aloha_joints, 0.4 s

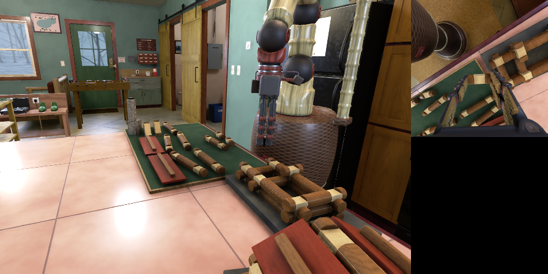R joints -17 -1 34 107 0 39 66, 466 134 118, 1 0 -100, 75 66 0, 54. Torso joints 293. Camera 1075 524 331, -66 -69 -30, -73 68 1
[-0.299, -0.016, 0.590, 1.869, -0.007, 0.689, 1.158, 0.41, 0.293]

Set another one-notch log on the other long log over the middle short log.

[-0.328, 0.054, 0.550, 1.766, -0.014, 0.760, 1.492, 0.34, 0.293]
